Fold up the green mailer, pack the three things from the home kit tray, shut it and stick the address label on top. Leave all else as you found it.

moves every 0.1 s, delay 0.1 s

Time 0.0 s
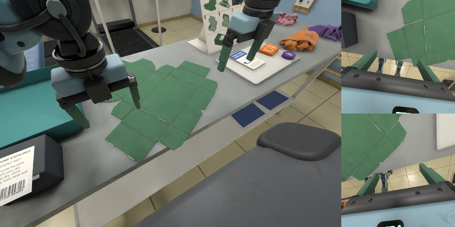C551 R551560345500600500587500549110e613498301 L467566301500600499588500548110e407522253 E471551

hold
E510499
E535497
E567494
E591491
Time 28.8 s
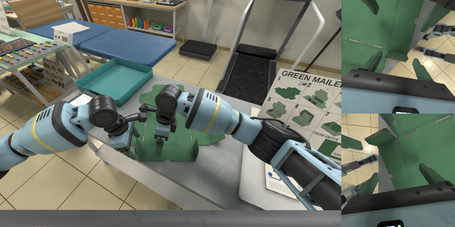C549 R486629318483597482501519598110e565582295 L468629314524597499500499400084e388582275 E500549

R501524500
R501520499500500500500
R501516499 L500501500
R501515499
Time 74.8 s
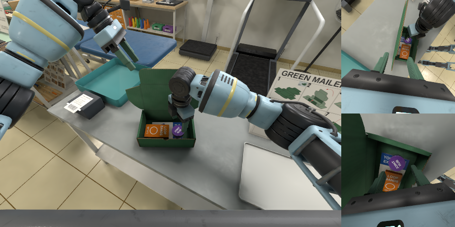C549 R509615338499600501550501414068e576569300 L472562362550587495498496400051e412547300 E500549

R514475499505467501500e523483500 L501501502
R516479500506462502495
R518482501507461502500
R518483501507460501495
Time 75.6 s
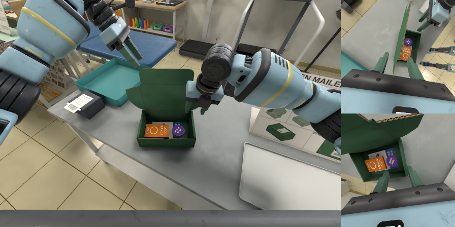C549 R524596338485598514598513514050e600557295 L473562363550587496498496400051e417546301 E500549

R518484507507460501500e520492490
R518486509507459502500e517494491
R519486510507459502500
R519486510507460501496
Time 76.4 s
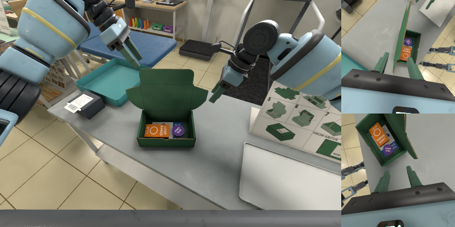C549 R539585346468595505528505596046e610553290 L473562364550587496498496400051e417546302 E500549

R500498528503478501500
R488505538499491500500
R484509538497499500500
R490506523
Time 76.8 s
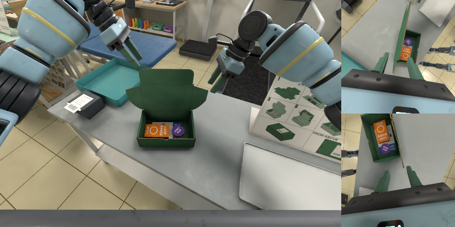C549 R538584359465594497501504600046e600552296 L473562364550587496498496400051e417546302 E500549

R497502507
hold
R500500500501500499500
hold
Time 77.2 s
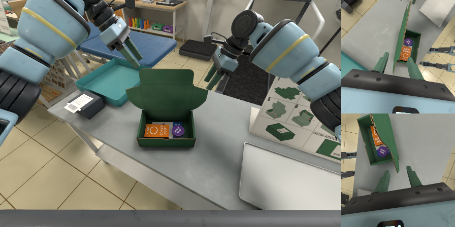C549 R537585362466594497502504600046e593551299 L473562364550587496498496400051e416546302 E500549

hold
hold
L500500500
hold
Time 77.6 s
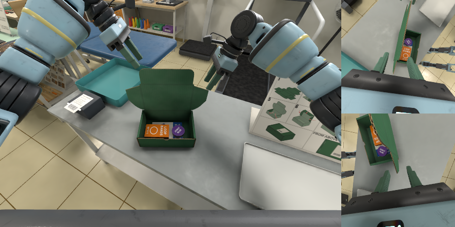C549 R536585363466594497502504600046e593551299 L473562364550587496498496400051e417546302 E500549

hold
R495514496501500500486e505505498 L508515496501500500486
R491526493502500500468e507512496 L517529491502500500464
R491527494 L517531493
R493517498500500500473 L512519498500500499465
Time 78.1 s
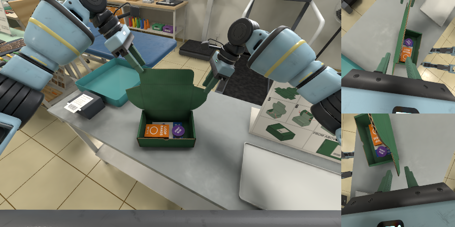C549 R534592361466594499502502600020e595554298 L478570361550587497498498400028e415553301 E500549

R496510499 L507511499
L502504500500500500500
L501502500
hold
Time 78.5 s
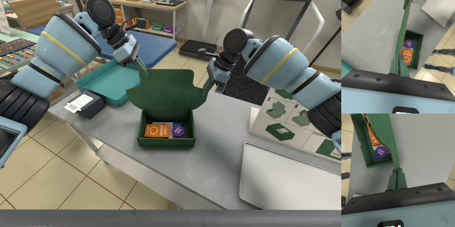C549 R533595361466594499502502600002e595555298 L480574361550586497498498400002e416554301 E500549

hold
L501502500501500500500
L501502497510500500500
L501503494520500500500
L500504492527500500500e462519482
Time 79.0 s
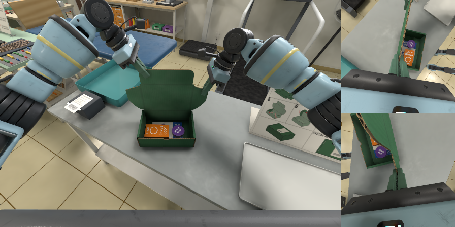C549 R533595361466594499502502600002e595555298 L480574360550586511498513401002e409558298 E500549

L500505491530500500500
L500507491534500500500
L500509491540500500500
L500510491542500500500e466528467
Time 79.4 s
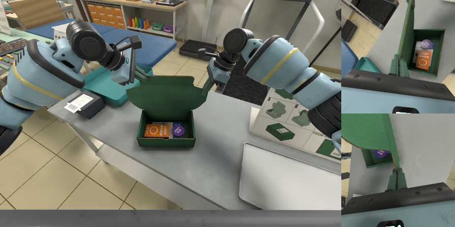C549 R533595361466594499502502600002e595555298 L480576356551569552499560420003e393568287 E500549

L500511493538501499500e474528468
L501510495534501499500
L501509496532501499500
L501509497531501500500
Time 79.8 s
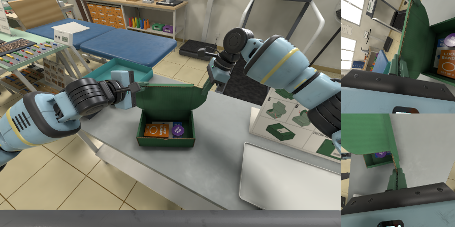C549 R533595360466594499502502600002e595555298 L480580353551532579500593463003e386582274 E500549

L502509498531501500500
L502508499531500499500
L502508500530500499500
L502507501529501499500
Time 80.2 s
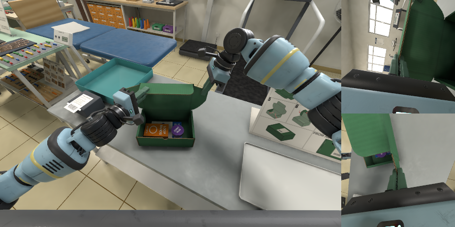C549 R533595361466594499502502600002e595555298 L480584352552494585500600507003e392602258 E500549

R499504499 L502503500512501500500
L502495500489500500500
R499504500499500500500 L501491501475500500510
L501491502471500499500
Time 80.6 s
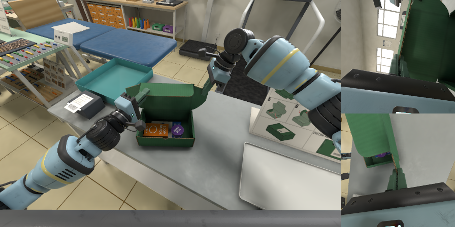C549 R533595361466594499502502600002e595555298 L480583352551501586500600500009e389597262 E500549

L500492503470500500500
L500492503470501501522
L493492503470501501500e490449525
L485492504470500501500e490450518
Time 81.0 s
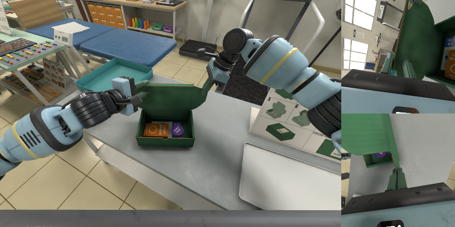C549 R533595361466594499502502600002e595555298 L480580353552533579499592462034e385582273 E500549

L475491505470500501510e490456511
R499504499 L464492504471500501500
L460494505471500501500
L470502509469499504500
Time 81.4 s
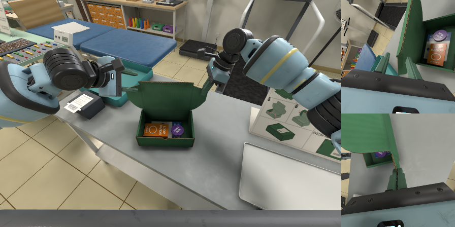C549 R533595361467594499502502600002e595555298 L465576355550567555499564423045e380560278 E500549

L483510511466498507500
L489514512466497509500
L490514511467497509500
L492517509471498508500
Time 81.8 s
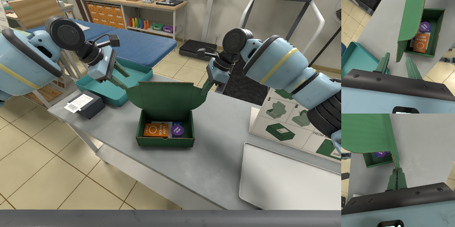C549 R533595361466594499502502600002e594555298 L459580359541588522497525403045e388555287 E500549

L495519507477498506500
L498513504488498504500
L499504501496499502500
L499501500500500501500
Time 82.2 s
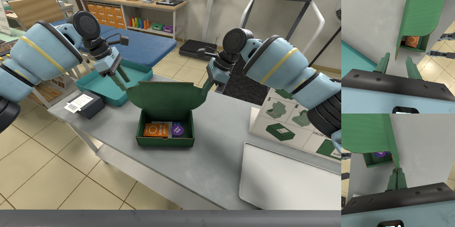C549 R533595361466594499502502600002e594555298 L457585361534594497498497400045e403551296 E500549

hold
L500504501500500500487
L503515502500500500500
L507526502501501500478
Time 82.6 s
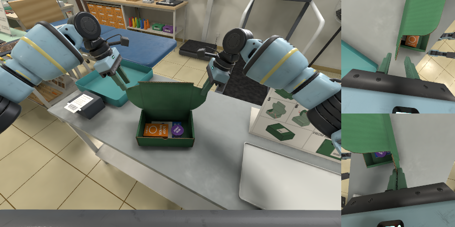C549 R533595361466594499502502600002e595555298 L457587361534594497498497400032e403551296 E500549

L508526501
L506518501500500500482
L503509501
hold
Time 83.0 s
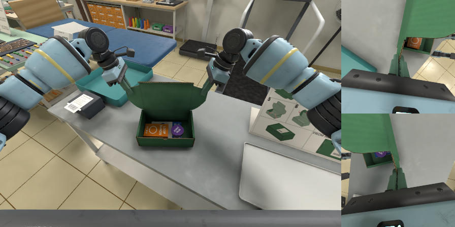C549 R533595361467594499502502600002e595555298 L460596362534594497497498400003e404556296 E500549

hold
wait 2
R500504499499503501500 L502502499500498500500
R498504496500513501500 L502502496500488501500e488500494
R496504492500525501500 L503502492500476501500e480501490
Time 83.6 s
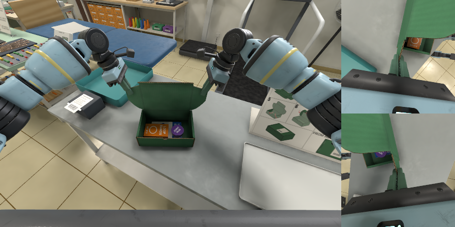C549 R533595360467594501506502600002e596556298 L460596361535594498501498400002e402556295 E500549

R494504488501534501500 L505501487501467500500
R492505486502538501500 L506501485502463500500
R490505487502539501500 L509502486502461500500
R489505488501540501500e503501498 L510502487501460499500
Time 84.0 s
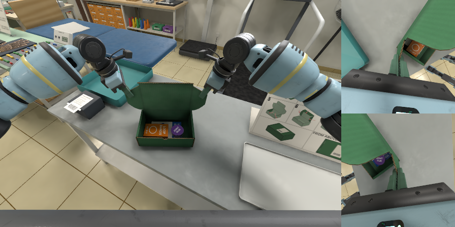C549 R531595355472594520554498584002e604557294 L461596356530594518548501412002e393558290 E500549

R488505490501540501500 L512502488501461499500
R487505491502539502500 L513502489502461498500
R486506492502538502500 L514502491502462498500
R486507492504537502500 L514503491504464497500e514503508
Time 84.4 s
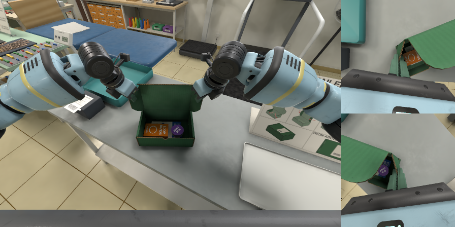C549 R527595351484593535589498546002e602558294 L464596352518593533586502449002e393559289 E500549

R487509490509534503500 L513505489509467495500
R489512487514529504500 L511508486514471495500
R492517484521520503500 L508513483521480495500
R495521482526512502500e498522495 L505517481526489495500e494523489
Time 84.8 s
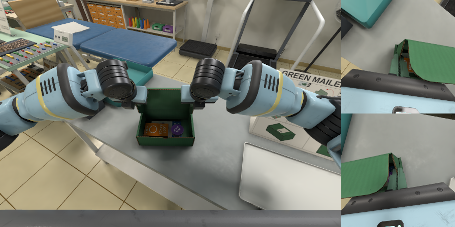C549 R521598345503583555600501494002e595564296 L470599346500584555600499500002e396566290 E500549

R497524482528506500500e499523493 L503520480528495497500e493521488
R499525484526504499500e495524493 L502521482527498499500e496523487
R500526487525503499500e492526493 L502522484526499499500e499527486
R500526488525502499500e489527493 L501522486525499499500e502530486
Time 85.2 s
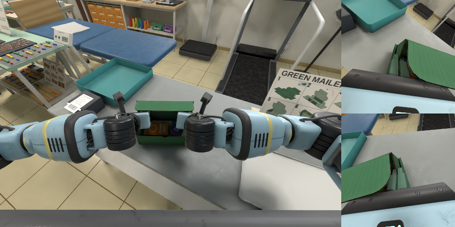C549 R520605339505556583599506490002e595571294 L470606340499557582600494505003e393573285 E500549

R500522491520502499500e488523494 L502519489521500499500e503525488
R500516495513502499500e490516496 L502513493514500499500
R500505500500502500500e495503500 L502501498501500499500
R500494503488502500510 L502491502489501500510
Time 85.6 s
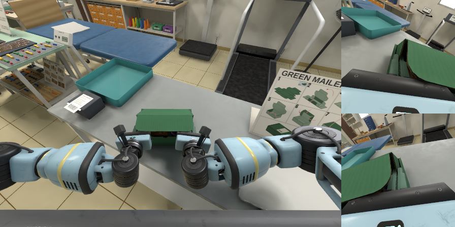C549 R520613335505527596599509493002e592580291 L470614336499528596600492504002e395584280 E500549

R501491504484500499500 L501488502485502502500
R502495502488498497522 L500492501489504503521
R502495495489497496500 L498495494490505504500
R502497485487496496506 L497497485488505505506
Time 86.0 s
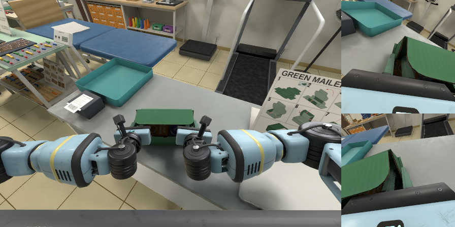C549 R521610335504544590600504493024e595575292 L470610336501544590600496501024e392577282 E500549

R502500478485497497500e505492501 L497500478485503504500e494488501
R503503476483499499505e504494500 L496502476483501502505e494489501
R515503480481500501500e517493495 L484503482482500501500e484486494
R530502486481500501500e532489487 L469502490482500500500e472481485
